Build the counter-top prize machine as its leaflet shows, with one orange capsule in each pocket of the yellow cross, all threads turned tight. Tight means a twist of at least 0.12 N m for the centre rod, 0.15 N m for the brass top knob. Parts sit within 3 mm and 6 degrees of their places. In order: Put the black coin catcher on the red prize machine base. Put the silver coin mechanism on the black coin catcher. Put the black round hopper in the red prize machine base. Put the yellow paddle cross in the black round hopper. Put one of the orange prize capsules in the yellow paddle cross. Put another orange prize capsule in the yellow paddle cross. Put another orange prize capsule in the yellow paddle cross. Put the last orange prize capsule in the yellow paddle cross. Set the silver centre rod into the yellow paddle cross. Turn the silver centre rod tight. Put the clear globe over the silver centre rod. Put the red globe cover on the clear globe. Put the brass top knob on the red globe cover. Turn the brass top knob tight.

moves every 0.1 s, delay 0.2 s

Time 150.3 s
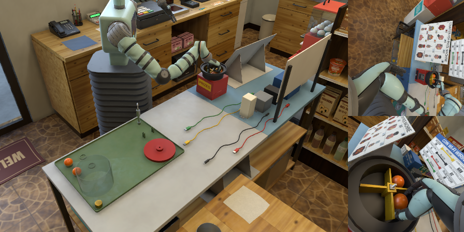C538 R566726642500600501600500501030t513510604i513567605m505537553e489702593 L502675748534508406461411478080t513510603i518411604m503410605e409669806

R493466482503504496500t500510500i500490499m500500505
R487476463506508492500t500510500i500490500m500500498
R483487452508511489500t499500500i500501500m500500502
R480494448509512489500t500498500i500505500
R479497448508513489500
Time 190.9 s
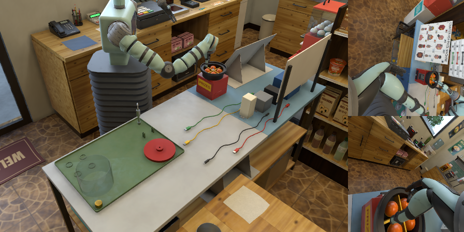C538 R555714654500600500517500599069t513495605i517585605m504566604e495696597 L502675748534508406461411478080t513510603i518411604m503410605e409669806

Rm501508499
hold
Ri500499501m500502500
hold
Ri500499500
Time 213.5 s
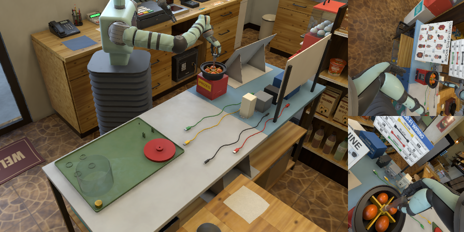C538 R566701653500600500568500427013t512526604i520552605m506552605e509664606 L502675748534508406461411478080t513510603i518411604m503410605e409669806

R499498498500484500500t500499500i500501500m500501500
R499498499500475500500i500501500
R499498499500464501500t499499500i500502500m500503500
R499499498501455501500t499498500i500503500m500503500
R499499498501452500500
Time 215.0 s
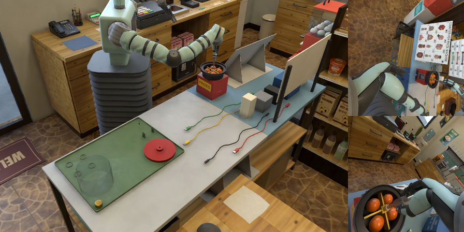C538 R566701652499600500514500599021t512522605i520556605m506556605e504674594 L502675748534508406461411478080t513510603i518411604m503410605e409669806

R498498499499477500500i500496500
R498498499499491500500t500501500i500495500m500495500
R498498499499504500500t500502500i499500500m500499500
R498498498500516500500t501507498i499498499m500498499
R499498498500525500500t501514496i499496499m499496498
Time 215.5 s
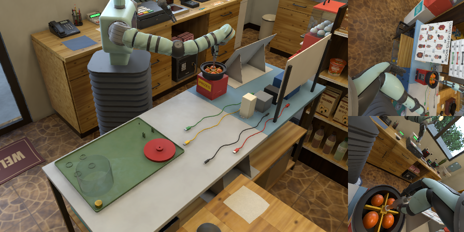C538 R566701653500600500480500598015t513524605i520552606m506552606e508669603 L502675748534508406461411478080t513510603i518411604m503410605e409669806

R499498498500536500500t502516495i499494498m499493497
R499499499500545499500
R498499499500548499500i499493498m500492497
R498498499500548500500
R499498499501548500500e496498489
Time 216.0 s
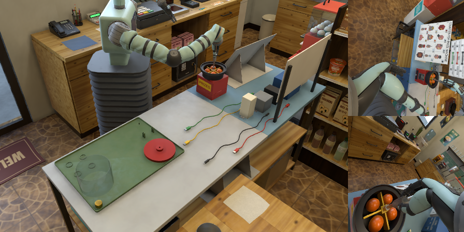C538 R566701652500600499549501587013t512527604i520552605m505552605e502675587 L501675748534508406461411478080t513510603i518411604m503410605e409669806

R499498499501549499500
R499498499500549500500
R499498499500548500500
R499498499500549500500
R499498499499550500500
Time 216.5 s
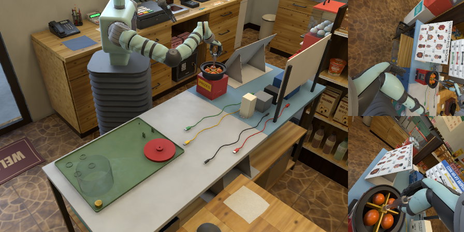C538 R566701652499600500599501514013t512527604i521552605m505552605e503671587 L502675748534508406461411478080t513510603i518411604m503410605e409669806

R499498499499549500500
R499498499499547500500
R499498498499536500500
R499498498499522500500t501511497i499495499m500495498
Rt500504499i500498499m500498499
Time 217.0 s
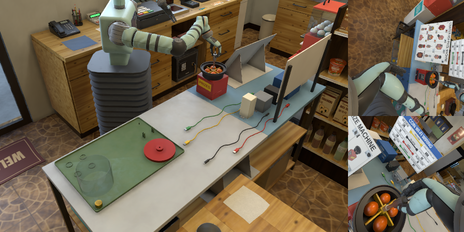C538 R566701653500600501576501435013t512526605i520552605m505552605e509664603 L502675748534508406461411478080t513510603i518411604m503410605e409669806

R499498498499497500500t500499500i500501500m500501500e499505501
R499498498500485500500i500502500m500501500
R499498499500475500500t500499500i500503500m500502500
R498499499500464500500t500499500i500503500m500503500
R498499499500455500500t500498500i500503500m500503500
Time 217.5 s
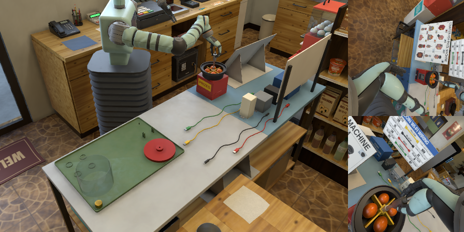C538 R566701652500600500583500445017t512524605i521554605m506553606e508666601 L502675748534508406461411478080t513510603i518411604m503410605e409669806

R499499498501452500500
R499499498501451500500
R499499499501451500500i499500500
R499498499501451500500
R499498499501451500500
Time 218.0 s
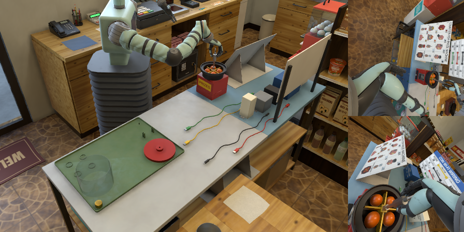C538 R566701652499600499595501531022t512522605i520557605m506556606e502673586 L502675748534508406461411478080t513510603i518411604m503410605e409669806

R500499499501451500500
R500498499501451500500
R499498499501451501500e510499523
R499498500500451500500
R499498500500453500500t501505500i500497500m500496500
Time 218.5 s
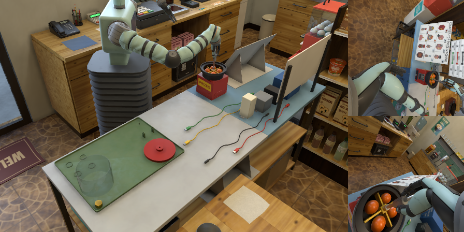C538 R566701652500600499532501595022t512522605i520556605m506556606e503674590 L502675748534508406461411478080t513510603i518411604m503410605e409669806

R498498500500464500500t501507500i500495500m500494500
R498498500500478500500i500495500m500494500
R498498499500492500500t500501500i500494500m500499500
R498499498499504500500t500506498i500498499m500498498
R499499498499515500500t500512497i499497499m500496498
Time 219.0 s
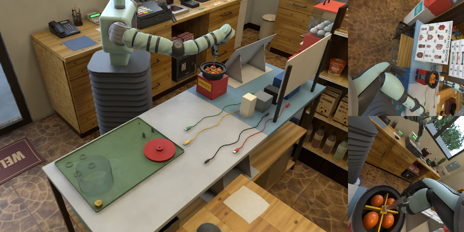C538 R566701653500600500477499597015t513524606i520552606m506552606e508668603 L502675748534508406461411478080t513510603i518411604m503410605e409669806

R499499498500525500500t501517495i499495498m499493497
R499498498500536500500t502516495i499494498m499492497
R499498499500545500500
R499499499500548499500i499493498
R499498499501548499500e490502479
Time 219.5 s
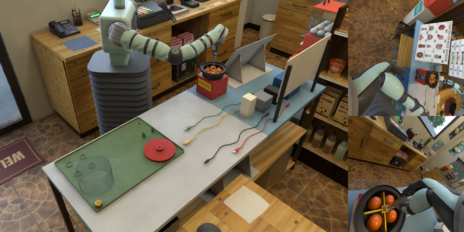C538 R566701652499600499531501595013t513527605i520552606m505552606e503673590 L501675748534508406461411478080t513510603i518411604m503410605e409670806

R499498499501548500500
R499499499501549500500
R499498499500549499500
R499498499500549500500
R499498499501549500500
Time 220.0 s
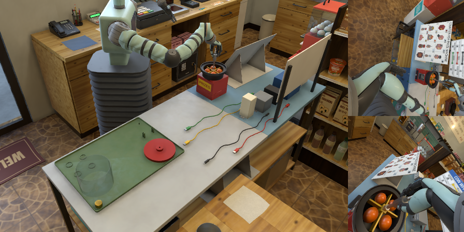C538 R566701652500600499595501532012t513527605i521552606m505552605e502671585 L501675748534508406461411478080t513510603i518411604m503410605e409669806

R500498499500549500500
R500498499500549500500
R499498499500547500500
R499498498499536500500
R499498498499523500500
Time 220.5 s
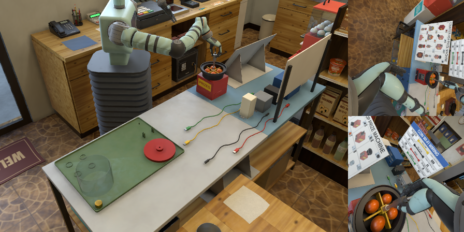C538 R566701653500600501583501444012t513527605i521552606m505551605e508664600 L502675748534508406461411478080t513510603i518411604m503410605e409669806

R499498498500512500500
hold
hold
hold
R499499499500500500500
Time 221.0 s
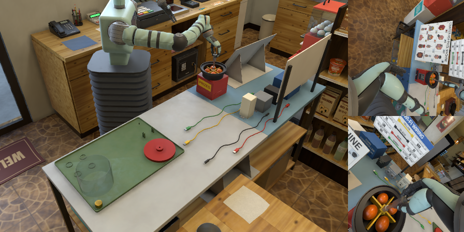C538 R566701653500600500568500427012t513526605i521551605m505551605e509661606 L502675748534508406461411478080t513510603i518411604m503410605e409669806

hold
hold
hold
R499499499500500500500
hold
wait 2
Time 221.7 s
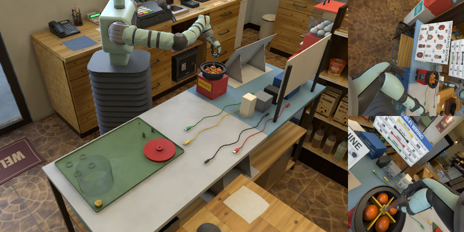C538 R566701653501600500568499427012t513527605i521551605m505551605e509661606 L502675748534508406461411478080t513510603i518411604m503410605e409669806

Rt501515495i498493497m500495498
R499498498500497500500t500507498i499497499m500497499
R499498498500493501500t500499500i500501500m499500500
R499498498501484501500m500501500
R499498498501475500500t500499500i500502500m500502500
R499498498500465500500t500498500i500502500m501503500
R499499498500456500500t500497500i500503500m500503500
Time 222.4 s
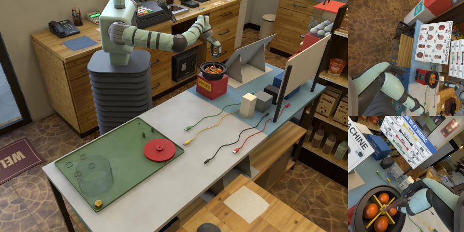C538 R566701653500600500580500441016t513524605i521553606m504552606e508664600 L502675748534508406461411478080t513510603i518411604m503410605e409669806

R499499499501451500500t500497500i500503500
R499499499501451500500
R499499499501451500500t500500499
R499499499501451500500m501501500
R499498499501451500500t500501500
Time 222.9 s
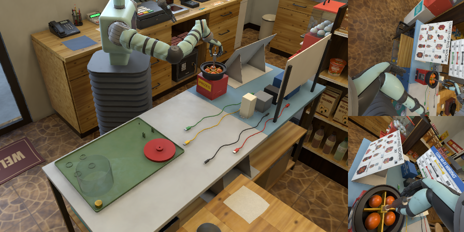C538 R566701652499600499598501522023t513521605i521557605m504556606e502671585 L502675748534508406461411478080t513510603i518411604m503410605e409669806

R499498499501451500500i500499500
R499499499501451500500
R499499499501451500500t500501500
R499498499501451500500
R499498500500453500500t500504500i499497500m500496500
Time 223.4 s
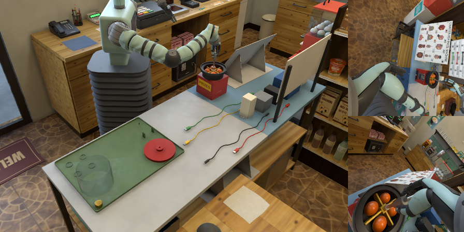C538 R566701652500600499540501591022t513522605i521556605m505556606e503673589 L502675748534508406461411478080t513510603i518411604m503410605e409669806

R499498501500464500500t500506500i499494500m500494500
R498498500500478500500t500506500m500494500
R498498499t499502499i500499499m500498499
R498498498499503500500t500507498i500498499m500498499
R498498498499515500500t500513496i499495499m500496498
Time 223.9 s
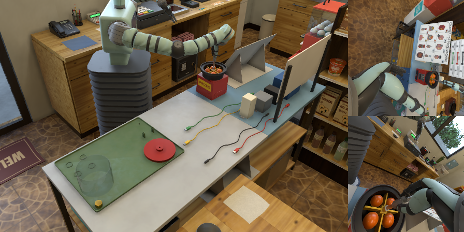C538 R566701653500600501477499597015t513525606i520552606m506552606e508667603 L502675748534508406461411478080t513510603i518411604m503410605e409669806

R499498499500525500500t501516495i499493498m499493497
R499499498500537500500
R499499498500545500500t502515495i499493498m499492497e486512467
R499498499500548499500
R499498499500549499500
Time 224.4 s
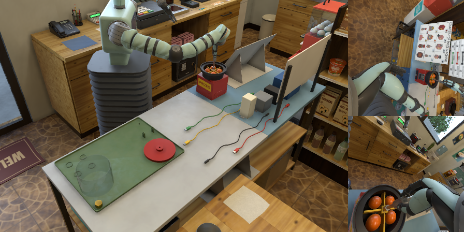C538 R566701652499600499523501597013t513527604i520552605m505552605e503672589 L501675748534508406461411478080t513510603i518411604m503410605e409669806

R499498499501549499500
R499498499501548500500e500494498
R499498499501548500500
R499499499500549500500
R499498499500550500500
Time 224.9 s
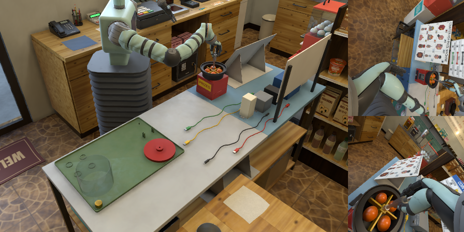C538 R566701652499600500591501541012t513527604i520552606m504552605e502669584 L502675748534508406461411478080t513510603i518411604m503410605e409669806

R499498499500549500500
R499498499500549500500
R499498499499547500500
R499498498499536500500
R499498498500523500500t501511497i499494498m500495498
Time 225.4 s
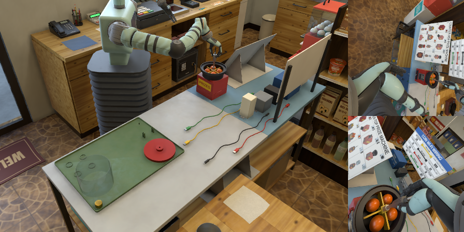C538 R566701653500600501587501451012t513527605i520552606m504551605e508662600 L502675748534508406461411478080t513510603i518411604m503410605e409669806

R499498498500509500500t500504499i500498499m500499499
R499498498500497500500t501500500i500501500m500501500
R499498498500485500500t500499500i500502500m500501500
R499498498500475500500t500499500i500503500m500502500
R498499499500464500500t499499499i500503500m500503500
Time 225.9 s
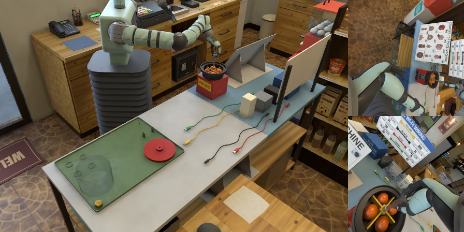C538 R566701652500600500574500433015t513524605i521552605m504552605e509661603 L502675748534508406461411478080t513510603i518411604m503410605e409669806

R498499499501455500500t500498499i500503500m500504500
R499499499501451500500i500503500
R499499499500450500500t500499500i500501500
R499498499501450500500m501500500
R499498499501451500500
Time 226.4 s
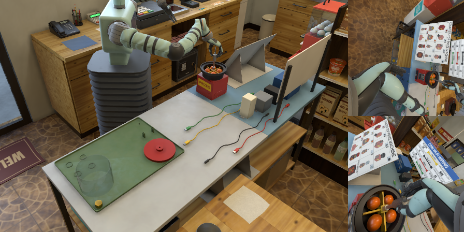C538 R566701652499600499600501503022t513522604i521557605m504556605e503669587 L502675748534508406461411478080t513510603i518411604m503410605e409669806

R499499499501451500500i499500500
R499498499501450500500
R500498499502450500500
R500498500501451500500
R499498500501452500500
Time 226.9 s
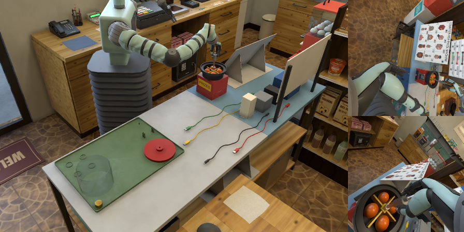C538 R566701652500600498557502582022t513522604i520557605m505556605e502672586 L502675748534508406461411478080t513510603i518411604m503410605e409669806

R499498500501454500500t499503500i500497500m500497500
R499498500501464500500t499505500i500495500m500495500
R498498500500477500500i500494500m500495500
R498498499499492500500t500504500i500494500m500494500
R498498498499504500500t500502499i500499499m500499499
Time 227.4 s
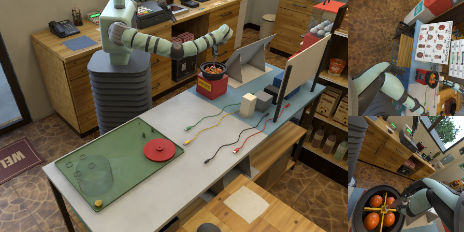C538 R566701653500600501481499598016t513524605i520554606m505553606e508667602 L502675748534508406461411478080t513510603i518411604m503410605e409669806

R498499498499515500500t501507498i500497499m500497498
R499499498500525500500t501512496i499495498m500495497
R499499498500536499500t502515496i499494498m499493497
R499498498500545499500e486511466
R499498498500549500500t502513496i499493498
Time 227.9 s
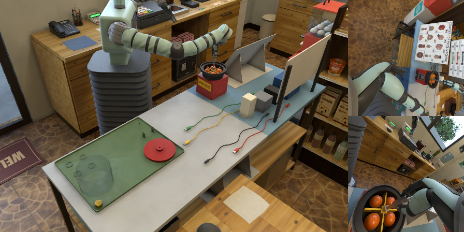C538 R566701652500600499505501600014t512526604i520552605m506552605e505670592 L502675748534508406461411478080t513510603i518411604m503410605e409669806

R499498499501549500500m500492497
R499499499501549499500
R499498499501549499500e500493497
R498498499500549499500
R499498499500549499500
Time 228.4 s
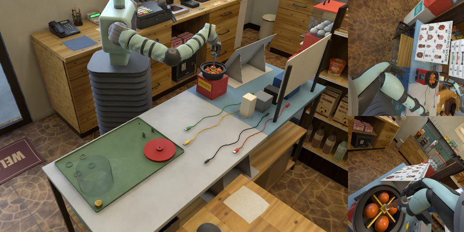C538 R566701652499600499582501557012t513527604i521552606m505551605e501669583 L502675748534508406461411478080t513510603i518411604m503410605e409669806

R499498499501549500500
R499498499500549500500
R499498499500549500500
R499498499500547499500
R499498499499536499500
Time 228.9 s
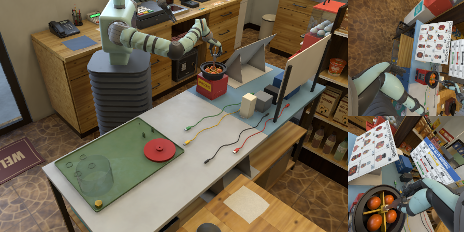C538 R566701652499600500595501468013t513526604i521551605m505551605e507662596 L502675748534508406461411478080t513510603i518411604m503410605e409669806

R499498499499523500500m500495498
R499498499500512500500
R499498499500504500500
R499498498
hold
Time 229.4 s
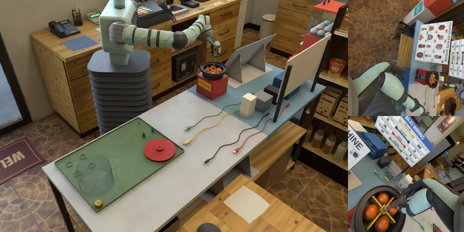C538 R566701652500600500568500427013t512526604i521551605m505551605e510658606 L502675748534508406461411478080t513510603i518411604m503410605e409669806

Rt502510497i498495498m500496498
R499498499500497500500t501504499i499498499m500498499
R499498499500493500500t500499500i500501500m500501500
R499498498500485500500t500499500m500501500
R499498499500475500500t500499500i500502500m500502500
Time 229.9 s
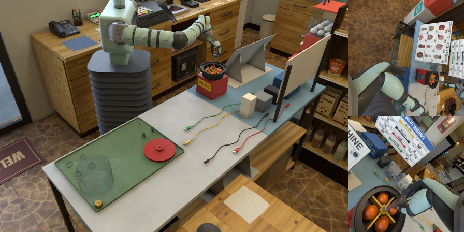C538 R566701652500600500572500431015t512524604i520552605m505551605e509658604 L502675748534508406461411478080t513510603i518411604m503410605e409669806

R498499499501464501500t500498500i500503500m500503500
R498499499501455501500
R499499498501452500500t500499500
R499499498501451500500i500502500m500502500
R499499499501451500500
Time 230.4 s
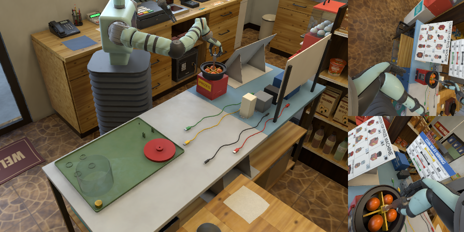C538 R566701652499600500600501494020t512522604i521555605m505555605e505666590 L502675748534508406461411478080t513510603i518411604m503410605e409669806

R499499499501451500500
R499498499501451500500
R499498499501451500500
R499499500501451500500
R499499500501451500500
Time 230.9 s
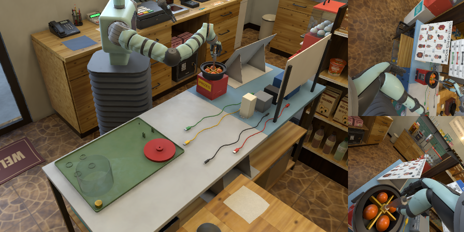C538 R566701652500600498564501577022t512522604i521556605m505556605e501671584 L502675748534508406461411478080t513510603i518411604m503410605e409669806

R499499500501451500500
R499498500501454500500t500503500i499497500m500497500
R498498500500464500500t500506500i499495500m500495500
R498499499499477500500i500494500m500495500
R498498499499492500500t500501500i500494500m500494500
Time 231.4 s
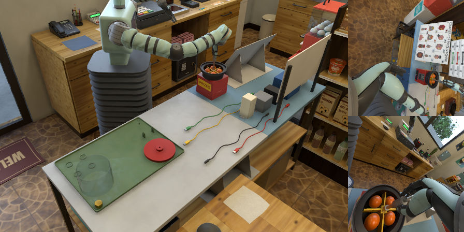C538 R566701652500600501484500599017t512524605i520554606m505554606e507668600 L502675748534508406461411478080t513510603i518411604m503410605e409669806

R498498499500504500500t500503499i500498499m500498499
R499499498500515500500t501509497i499497498m500497498
R499499497500525500500t501515495i499496498m500495497
R499498498499536500500t502515495i499495498m500494497
R499498499500545500500t502513496i499494498
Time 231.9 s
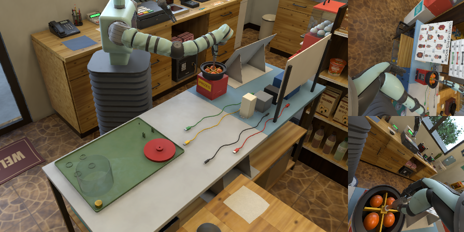C538 R566701652500600500498500600013t512526604i520552605m505552605e506669596 L502675748534508406461411478080t513510603i518411604m503410605e409669806

R499498499501548499500m499493497e488504471
R499498499500549499500
R499498499500549500500
R499498499501549500500
R499498499501549499500e505492507
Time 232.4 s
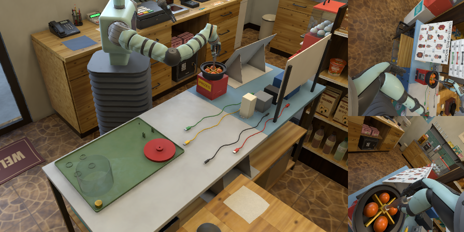C538 R566701652499600499577501564013t513527604i521552605m505552605e501669583 L501675748534508406461411478080t513510603i518411604m503410605e409669806

R499498499500549499500
R499498499500549500500
R499498499500549500500
R499498499500549500500
R499498499500547500500
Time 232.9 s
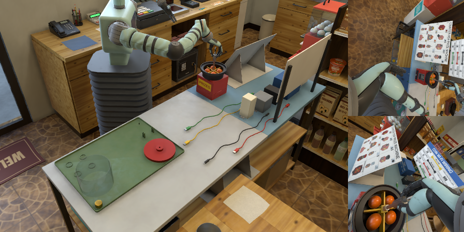C538 R566701652499600500597501476013t513527604i521552605m505552605e506663592 L502675748534508406461411478080t513510603i518411604m503410605e409669806

R499497498499536500500
R499497498499522500500t501510497i499495498m500496498
Rt500504499i500498499m500499499
R499498498500497500500t501500500i500501500m500501500
R499498498500485500500t500499500i500502500m500501500
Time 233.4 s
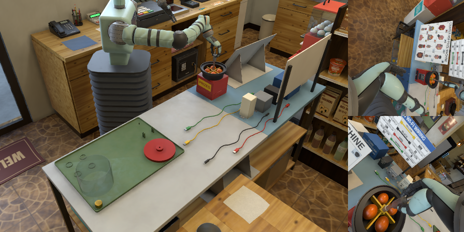C538 R566701653500600500570500429014t513526604i521552605m505552605e510657605 L502675748534508406461411478080t513510603i518411604m503410605e409669806

R498498499500475500500t500499499i500503500m500502500
R499499499501464501500m500503500
R499500499501455501500m500502500
R498499499500451500500
R498499498501451500500
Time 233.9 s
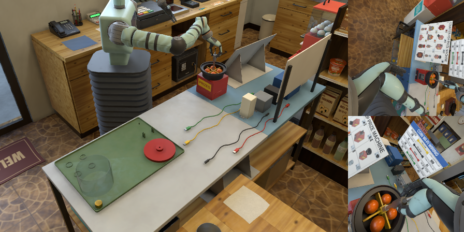C538 R566701653499600500597501475019t513523604i521555605m505555605e506663593 L502675748534508406461411478080t513510603i518411604m503410605e409669806

R499499499501451500500i500501500m500501500
R499498499501451500500t500499500
R499499499501451500500t500499501
R499499499501451500500i499501501
R500498499502450500500
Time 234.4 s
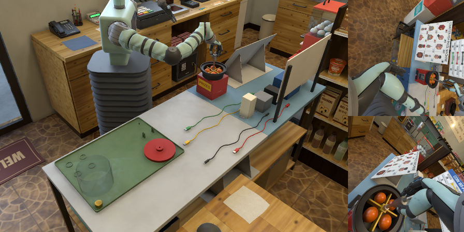C538 R566701652500600498578501563020t513523604i521556605m505555605e501669583 L502675748534508406461411478080t513510603i518411604m503410605e409669806

R500499500501451501500m501501500
R499499500501451501500
R498498500501453500500t500503500i500496499m500498500
R498498500501464499500t500505500i500494499m500496500
R498498500500478500500t500505500i500494500m500496500
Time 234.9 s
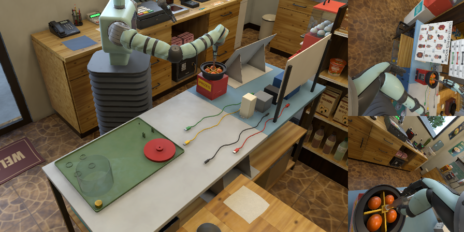C538 R566701652500600500496500600020t513523605i520556606m505556605e506669596 L502675748534508406461411478080t513510603i518411604m503410605e409669806

R498498499499492500500t499500500i500500501m500496500
R499498498499504500500t500504499i500500499m500499500
R499499498499515500500t501510497i499497498m500498499
R499499498500525500500t501513496i499495498m500496498
R499498499500536500500t501510497i499496499
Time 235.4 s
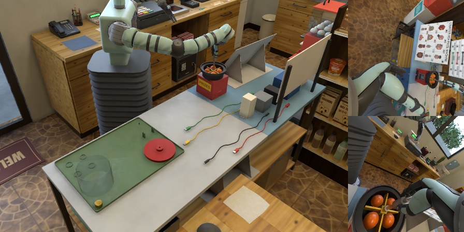C538 R566701652500600499487501599015t513526605i520553605m505553605e507667599 L502675748534508406461411478080t513510603i518411604m503410605e409669806

R499498499500545500500t501511497i499495499m500495498
R499498499500548499500t501512496i499494498
R499498499501548499500m499494497e491497479
R499498499501548499500
R499498499501549500500
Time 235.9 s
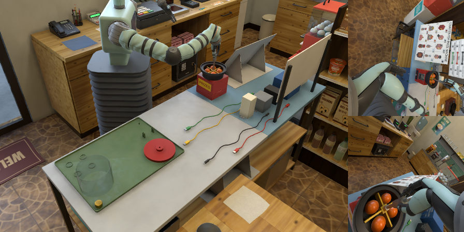C538 R566701652500600499563501577013t513527604i520552605m505553605e501669583 L501675748534508406461411478080t513510603i518411604m503410605e409669806

R499498499500549500500
R499498499500549500500
R499498499500549499500
R500498499500549499500
R500498498500549500500
